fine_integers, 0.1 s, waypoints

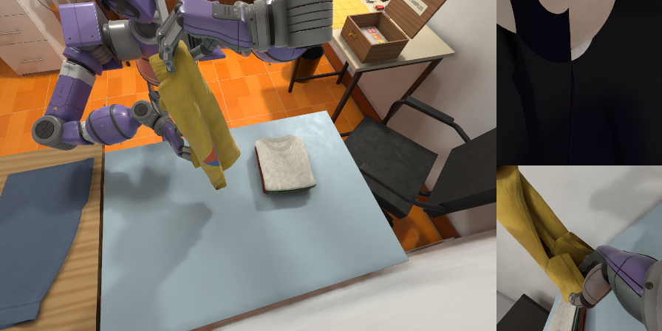R 506 113 178, 20 97 -14, 98 -21 0, 37, tips 15 21 124, 21 73 125, 4 74 125, -12 74 122. L 541 83 498, -14 -67 -73, 13 72 -68, 4, tips 16 -33 125, 21 -52 126, 3 -52 126, -12 -47 122. Base. Camera 908 109 758, -46 15 -88, 25 97 4
50552,11269,17757,-14723,-11939,-12801,3736,1515,2094,12386,2082,7286,12524,400,7374,12508,-1204,7385,12164,54082,8313,49845,-2684,-28370,11218,393,1646,-3267,12517,2086,-5154,12600,326,-5166,12584,-1247,-4709,12169,0,0,0

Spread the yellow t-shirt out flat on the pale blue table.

50556,11168,17792,-14752,-12043,-12700,3712,1527,2074,12388,2079,7240,12548,398,7369,12503,-1207,7380,12168,54056,8290,49853,-2646,-28380,11217,0,1592,-4763,12070,2007,-4196,12234,389,-4793,12370,-1291,-4668,12174,-5,14,0
